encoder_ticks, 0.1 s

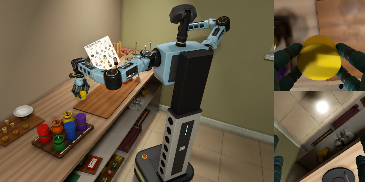R joints -23 127 28 121 120 -74 -47, 394 -263 284, 0 0 -100, 0 100 0, 112, tips 19 -66 131, 19 66 131, -19 66 131, -19 -66 131. L joints 108 120 -108 101 -99 89 -74, 245 608 155, 0 -1 -100, 57 -82 1, 44, tips 19 29 130, 19 -31 131, -19 -30 131, -19 30 131. Torso joints 738. Base. Camera -990 841 927, 76 -40 -51, -43 -90 6
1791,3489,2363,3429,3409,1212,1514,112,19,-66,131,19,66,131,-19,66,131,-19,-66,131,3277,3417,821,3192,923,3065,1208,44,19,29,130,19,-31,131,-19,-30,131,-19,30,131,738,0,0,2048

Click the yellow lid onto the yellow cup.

1791,3490,2364,3427,3410,1210,1513,112,19,-66,131,19,66,131,-19,66,131,-19,-66,131,3264,3443,855,3067,920,3066,1055,29,19,7,123,19,5,117,-19,5,117,-19,-5,117,737,0,0,2048
